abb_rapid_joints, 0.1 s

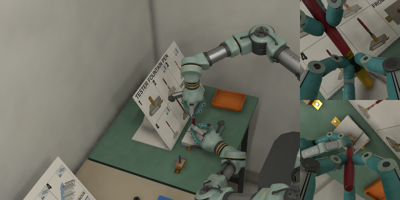R joints 104 30 -113 82 -103 91 -88, 571 -193 977, 0 0 -100, 33 -95 0, 9, tips 0 -14 146, 11 6 145, -10 5 146. L joints 53 -2 -101 81 -18 -82 -142, 568 -186 903, 93 -38 0, -38 -93 0, 4, tips 0 16 145, 5 -5 144, -4 -4 142. Torso joints 387. Base. Camera 15 921 2166, 42 -62 -66, -86 -49 -9
T_ROB_R: MoveAbsJ [103.5,29.9,-113.0,82.3,-102.7,90.5,-87.6], vmax, fine, tool0;
T_ROB_R: g_MoveTo 9.3;
T_ROB_R: Set_thumb [0.0,-13.7,145.6];
T_ROB_R: Set_index [11.2,6.2,145.3];
T_ROB_R: Set_middle [-10.1,5.3,145.7];
T_ROB_L: MoveAbsJ [52.9,-2.4,-101.2,80.6,-17.6,-82.2,-142.4], vmax, fine, tool0;
T_ROB_L: g_MoveTo 3.8;
T_ROB_L: Set_thumb [0.0,16.5,145.3];
T_ROB_L: Set_index [5.2,-5.3,144.1];
T_ROB_L: Set_middle [-4.0,-4.2,142.4];
Set_torso [386.5];
Set_base [0.0,0.0,0.0];

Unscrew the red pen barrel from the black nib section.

T_ROB_R: MoveAbsJ [104.7,29.5,-115.0,82.3,-100.7,89.1,-124.3], vmax, fine, tool0;
T_ROB_R: g_MoveTo 0.0;
T_ROB_R: Set_thumb [0.0,-2.5,139.6];
T_ROB_R: Set_index [-2.2,-2.5,136.9];
T_ROB_R: Set_middle [4.2,-3.3,136.7];
T_ROB_L: MoveAbsJ [52.9,-2.5,-101.3,80.6,-17.6,-82.1,-142.5], vmax, fine, tool0;
T_ROB_L: g_MoveTo 26.4;
T_ROB_L: Set_thumb [0.0,-10.9,127.8];
T_ROB_L: Set_index [-23.8,13.8,116.1];
T_ROB_L: Set_middle [22.0,12.5,117.7];
Set_base [0.1,0.3,0.0];
